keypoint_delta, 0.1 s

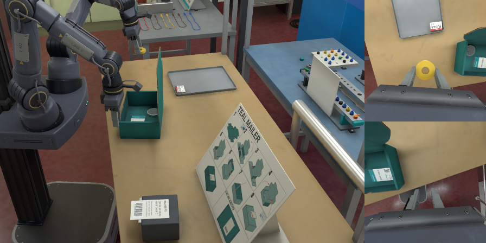R -237 815 1200, 0 100 0, -5 0 -100, 30. L -201 776 1729, 21 98 0, -5 0 -100, 47. Base. Camera 977, 0 56 83, 100 0 0

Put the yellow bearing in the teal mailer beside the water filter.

R500500500500500500500500500 L451476474498501504498502495 B500500500
